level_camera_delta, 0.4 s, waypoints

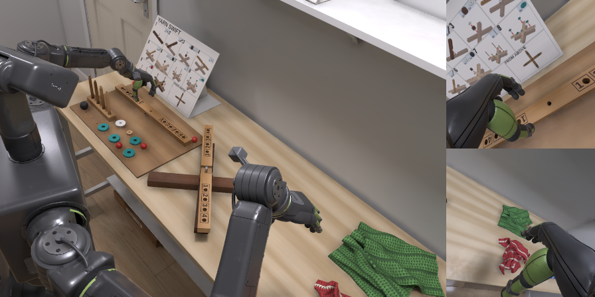R 187 657 482, 0 100 0, 89 0 45, 96, tips 15 -12 123, 21 106 124, 4 106 125, -13 107 122, -28 104 102. L -239 939 1314, -1 100 0, -72 -1 -69, 56, tips 15 -12 124, 24 -82 125, 7 -83 125, -10 -40 66, -22 -39 59. Base. Camera 1023, 6 67 74, 100 -9 0

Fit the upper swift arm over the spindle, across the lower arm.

R500500500 L502559501501500500501t500500500i500500500m500500500r500500500l500500499 B500500500
